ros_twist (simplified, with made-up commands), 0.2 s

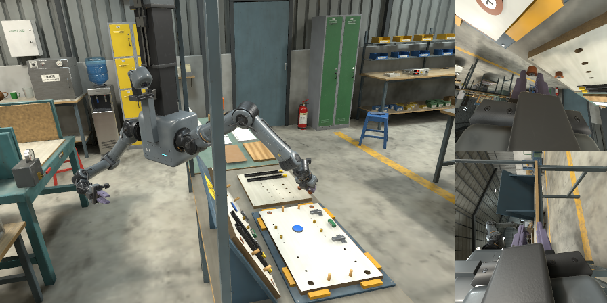R 380 -85 44, 0 100 0, 20 0 -98, 24. L -248 746 61, -61 2 -79, -4 -100 1, 21. Base. Camera 1062 1237 821, -73 -57 -37, -60 80 -4

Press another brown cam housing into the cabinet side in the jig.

right_twist: {linear: {x: 0.000, y: 0.000, z: 0.000}, angular: {x: 0.00, y: 0.00, z: 0.00}}
right_gripper: {position: 0.024}
left_twist: {linear: {x: 0.114, y: 0.064, z: 0.077}, angular: {x: -0.15, y: -0.17, z: -0.43}}
left_gripper: {position: 0.000}
cmd_vel: {linear: {x: 0.000, y: 0.000}, angular: {z: 0.00}}
